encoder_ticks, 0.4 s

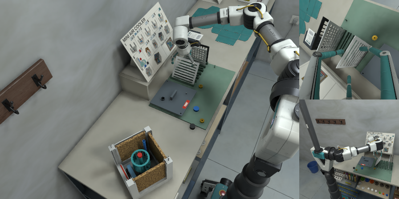R joints 97 57 -112 78 -106 85 114, 567 -496 172, -1 -42 -91, 1 91 -42, 100, tips 0 -27 200, 40 23 200, -83 48 199. Torso joints 493. Base. Camera 148 586 1217, 36 -52 -78, -87 -49 -7
3155,2692,775,2932,839,3019,3350,100,0,-27,200,40,23,200,-83,48,199,493,0,0,2048

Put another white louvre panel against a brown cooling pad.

3122,2769,849,2824,1023,2968,3143,84,0,-23,200,22,13,200,-83,48,199,493,0,0,2048
